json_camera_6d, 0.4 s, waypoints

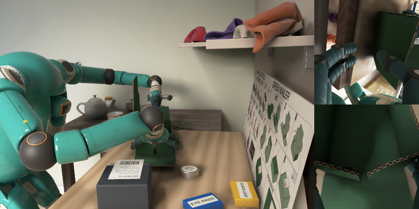R -3 149 989, 5 46 88, 100 -5 -3, 126, tips 0 -84 141, 12 77 145, -12 71 145. L -2 52 1314, 3 73 -68, -2 -68 -73, 30, tips 0 24 146, 12 -23 147, -12 -23 147. Base. Camera 1192, -4 -98 -21
{"right": {"position": [-0.003, 0.149, 0.989], "rotation": [-0.032, -0.884, 0.466, 0.998, -0.051, -0.028], "gripper": 0.126, "thumb": [0.000, -0.084, 0.141], "index": [0.012, 0.077, 0.145], "middle": [-0.012, 0.071, 0.145]}, "left": {"position": [-0.002, 0.052, 1.314], "rotation": [0.999, -0.040, 0.007, -0.022, -0.680, -0.733], "gripper": 0.030, "thumb": [0.000, 0.024, 0.146], "index": [0.012, -0.023, 0.147], "middle": [-0.012, -0.023, 0.147]}, "base": [0.000, 0.000, 0.000]}

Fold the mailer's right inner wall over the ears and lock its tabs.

{"right": {"position": [-0.003, 0.149, 0.989], "rotation": [-0.034, -0.884, 0.466, 0.998, -0.054, -0.029], "gripper": 0.125, "thumb": [0.000, -0.077, 0.144], "index": [0.012, 0.075, 0.145], "middle": [-0.012, 0.063, 0.147]}, "left": {"position": [-0.008, 0.063, 1.259], "rotation": [0.999, -0.038, -0.002, -0.030, -0.754, -0.656], "gripper": 0.030, "thumb": [0.000, 0.024, 0.146], "index": [0.012, -0.023, 0.147], "middle": [-0.012, -0.023, 0.147]}, "base": [0.000, 0.000, 0.000]}
